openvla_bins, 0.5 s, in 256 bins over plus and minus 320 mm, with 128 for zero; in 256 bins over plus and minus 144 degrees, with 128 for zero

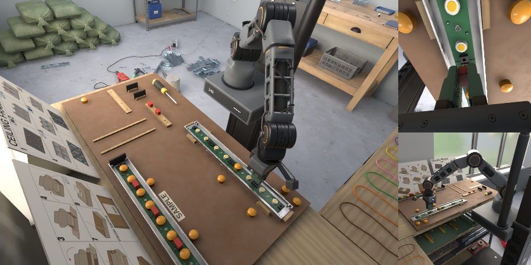R 190 139 737, -8 70 71, -77 41 -49, 13. Base. Camera 680, 9 -70 -71

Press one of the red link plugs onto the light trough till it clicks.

127 134 134 128 128 128 1 128 128 128
